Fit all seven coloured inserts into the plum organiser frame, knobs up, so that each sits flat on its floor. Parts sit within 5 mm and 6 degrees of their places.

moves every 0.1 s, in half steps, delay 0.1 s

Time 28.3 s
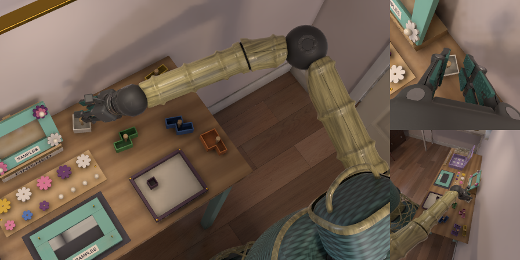C565 R448859424437576519528500596030e596780442

R491508499
R478520497
R469532496
R468540497
R477536499
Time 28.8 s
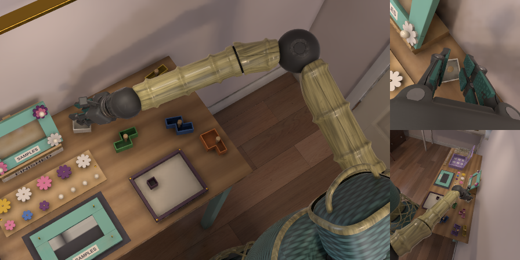C565 R443864424437576518528500596030e592783441

R490524500500500500500
R500514500
hold
hold
R500500500500500500470
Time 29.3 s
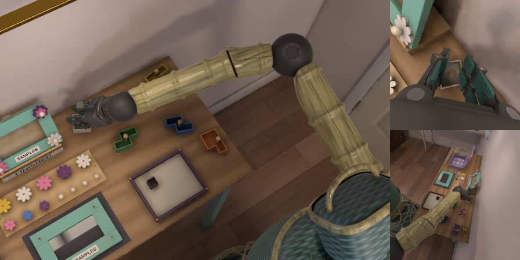C565 R441869424438576518528500596030e588787440

hold
hold
hold
hold
hold
R504480498
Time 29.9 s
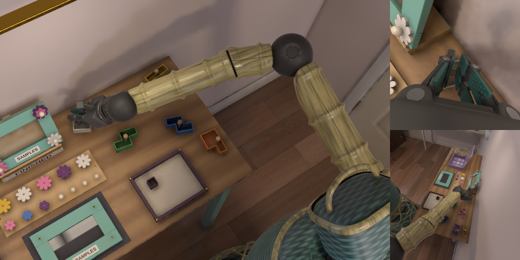C565 R441869424438576518528500596012e588787440

R511460495
R523438491500498500500
R535424485500494500500
R553426476500490500500
R569440462500488500500
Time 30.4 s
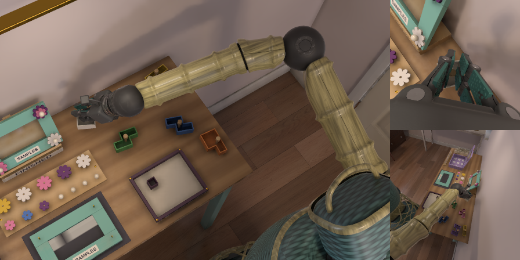C565 R447855421437576517526500597012e594779441

R580460453498488499500
R587476450499486497500
R589490447499486497500
R589498447498486499500
R590502446498484499500
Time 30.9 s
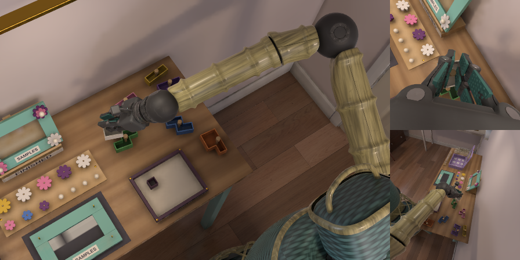C565 R469847409435576510514500599012e612769445

R588502446498484499500
R589500444498484499500
R590500446500484500500
R590500446500484500500
R590502446499486497500e562498508
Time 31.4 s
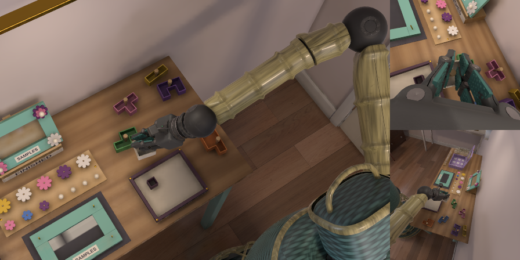C565 R494847395434575501500500600012e631766449

R590502446499486497500e560498507
R590502446498486499500
R590506446498486499500
R587518448499486497500
R572536455499488497500
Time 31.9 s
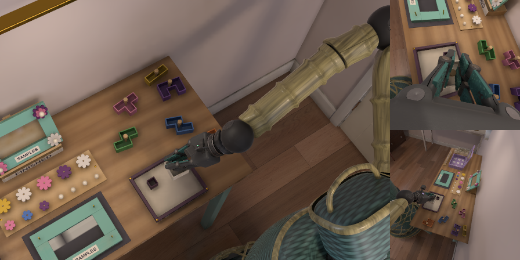C565 R518847380435576492488500599012e647765450

R554550467498492499500
R530552481
R510544492500498500500
R501526498
hold
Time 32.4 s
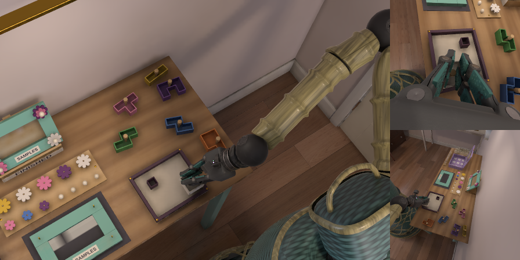C565 R528859374436576489483500598012e652773454

hold
hold
R498500499
R500502500
R503504502498500499500
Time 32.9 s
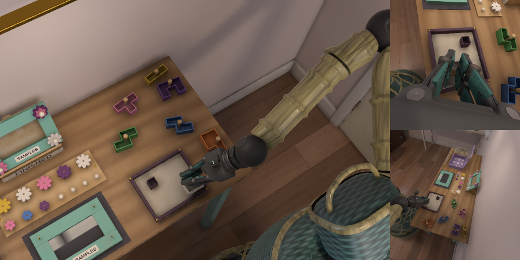C565 R528859375436576489483500598012e651774454

R502508504
R501510503
R500512500
R499512497
R501512498
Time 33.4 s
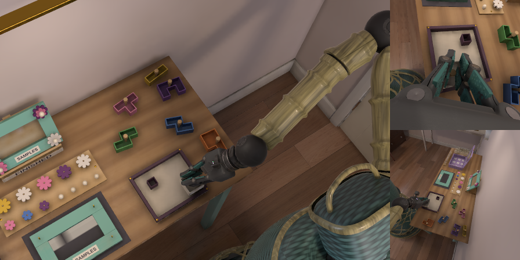C565 R529862375436576488483501598012e651776455

R500512500
R500510500
R500510500
R501512498
R501512498
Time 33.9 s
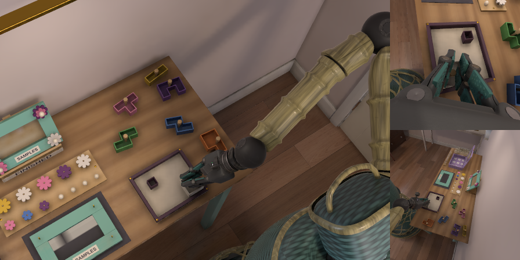C565 R529865375436576488483501598012e651779456

R500510500
R500510500
R501508498
hold
hold
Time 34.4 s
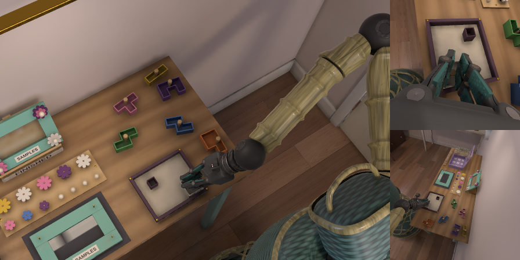C565 R529867375436576488483501598012e650782457

R500500500500500500513
hold
hold
R498500499
hold
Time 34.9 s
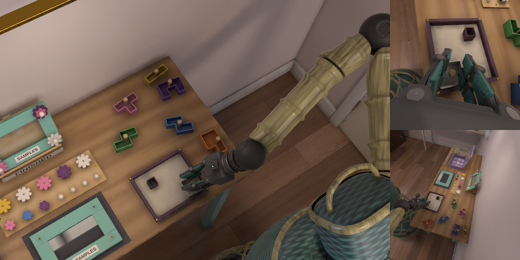C565 R529868375436576488483501598026e650782457

hold
R500496500
R500480500e508486496
R502462504e517468490
R516454526501498498500e548446482
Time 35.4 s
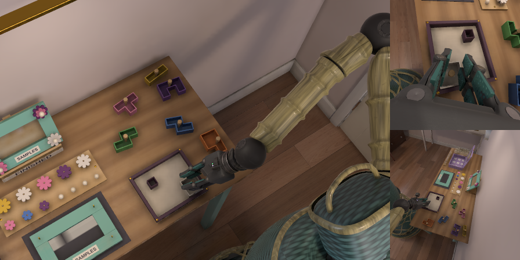C565 R529865375436576488483501598026e651780457

R532456553502496497540e582438476
R545468576501496496540
R551482585501496496540
R551496588502494494531e598484477
R551502588502494494500e596504483
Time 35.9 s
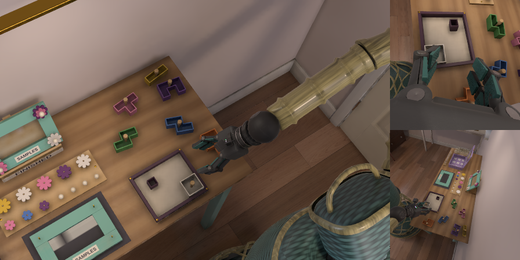C565 R540856395439578486478500598075e677767449

R551512585502496494500e586522488
R545518579502496494500
R532526556
R517530531502498497500
R507520512
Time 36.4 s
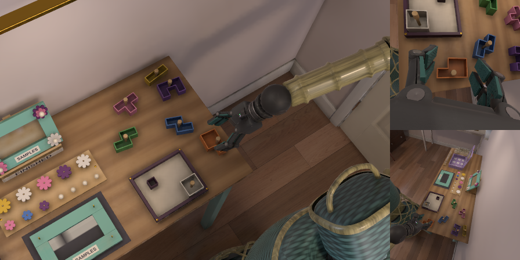C565 R550861411442580485475501597075e693773448

R501506503
hold
hold
R492508497500500500460
R486518495500500500460
R487522498500500500461
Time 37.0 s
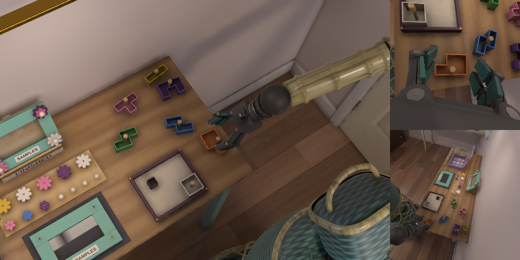C565 R550863412443581485475500597069e693775448

R491520499
R496518499
R498514499
hold
hold
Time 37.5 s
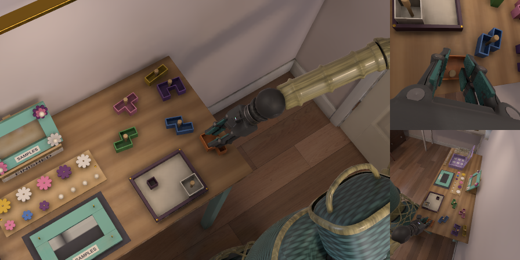C565 R548868412443581485475500597030e689776450

hold
R500500500500500500470
hold
hold
hold
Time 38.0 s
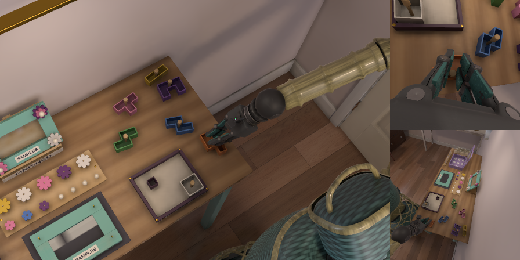C565 R548869412443581485475500597013e689776450

hold
hold
R500482500
R498460499500502500500
R493434493500514500500
R487424484500526500500
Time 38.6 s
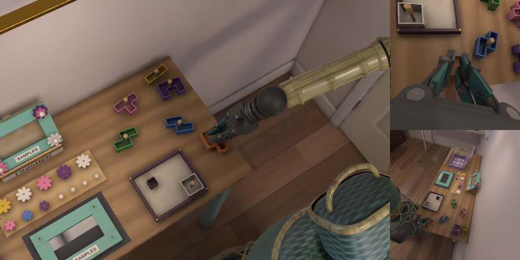C565 R548863412442581486477500597012e690774449

R479436471501534498500e469438481
R471454458500538500500e451464498
R466470455500542500500e434496515
R463478448499548502500e411496517
R459486443499552502500e382478506
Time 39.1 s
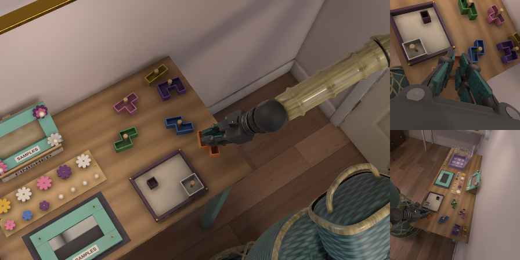C565 R542849402442581507512500599012e680763447

R457492439499552502500
R457498439501552503500
R460500439502554501500
R460500439500554500500
R459500436500554500500
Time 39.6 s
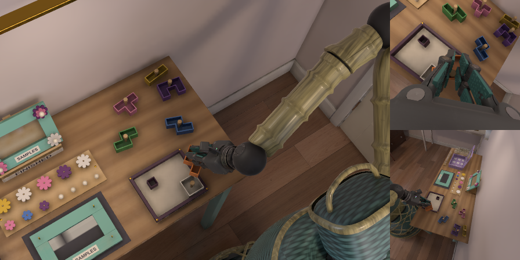C565 R530848385453581536561500579012e634751441

R459502436500554500500
R459506433499554502500
R460518434499552502500
R463536441500544500500e369516437
R474548456500534500500e394544467
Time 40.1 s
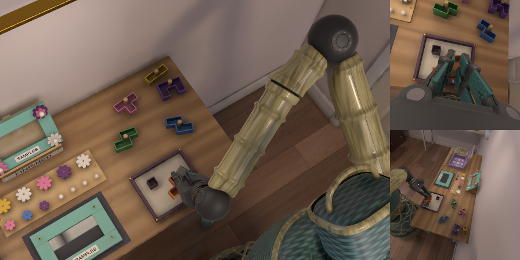C565 R520851369473581553589500545012e601746426

R487548479e436546490
R496538495499504502500
hold
R501504498
hold
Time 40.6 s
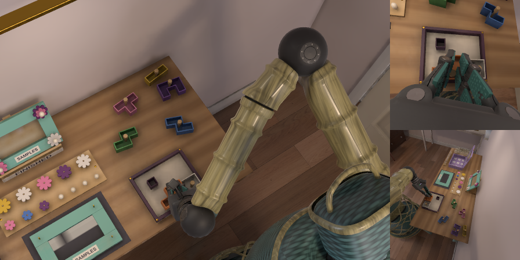C565 R517860365479581555594500535012e585754421

hold
R501500503
R501502503499500497500
R501504503
R501506503499500497500
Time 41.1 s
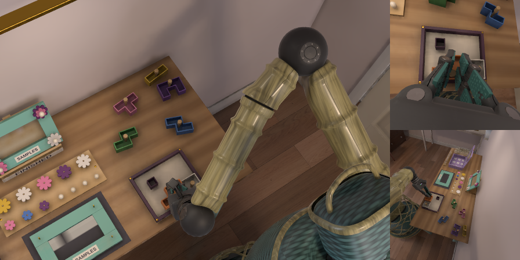C565 R517860365480581555594499535012e585754422

R502510501
R500512500
R500512500
R500510500
R501510498
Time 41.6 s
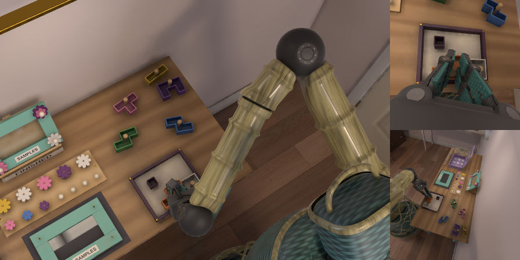C565 R517863366481581555594499535012e584756422

R501512498
R500512500
R500512500
R500510500
R501510498
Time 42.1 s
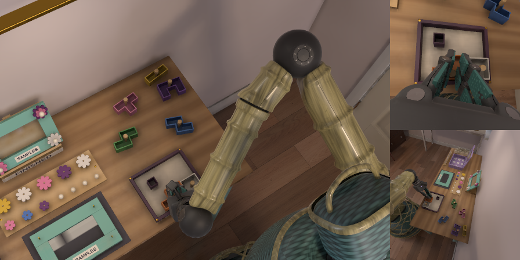C565 R518866365481581555594499535012e583757422

R501510498
hold
hold
R500500500500500500514
hold
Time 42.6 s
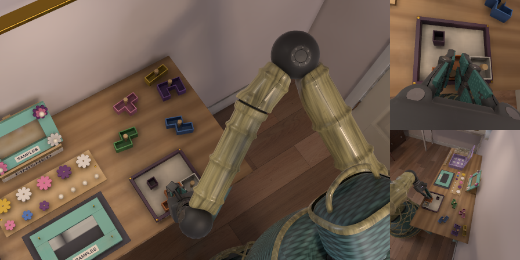C565 R518868365481581555594499535013e582758422

hold
hold
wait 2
R500480500
R499458504500498500500
R499442526500488500500
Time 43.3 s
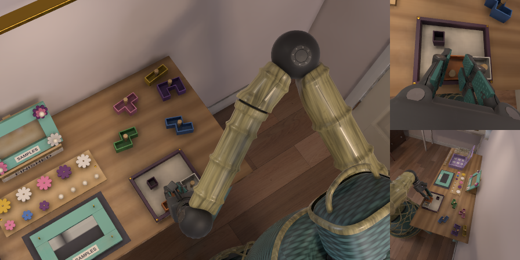C565 R518867365481581555594499535026e583758422

R497436551502478501540
R496450577502470501540
R493470595502464501540
R493488602502460501530
R494496605502458501500
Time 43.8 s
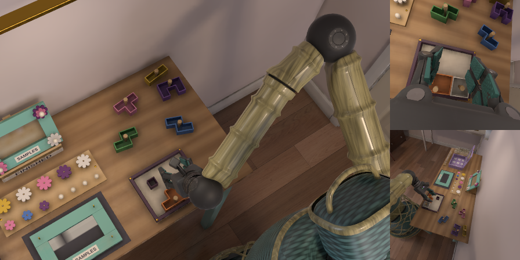C565 R516853381469581550584499554067e605752433

R494498608502456501500
R495500606501454503500
R495502606501454503500e624546549
R495500603501454503500e613544536
R494500605501454503500e606538526
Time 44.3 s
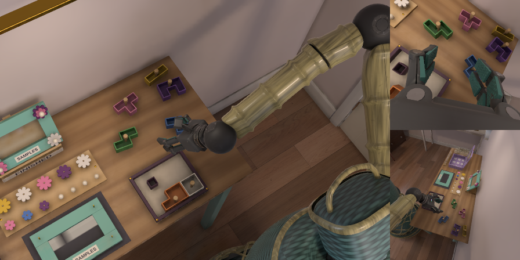C565 R515853409450580533555499584075e639761448

R494500605501454503500e588532517
R495500596501458503500e564514505
R495500589501464503500e545506502
R495500581502466501500e538522509
R497504583502466501500
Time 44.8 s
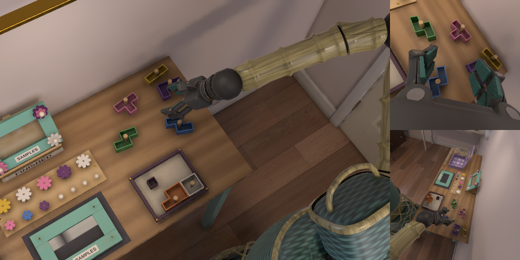C565 R513853436439578511518500598075e659767451

R499512584501468503500
R497522585501468503500
R496534577500470500500
R496544555500478500500
R498542528502488501500
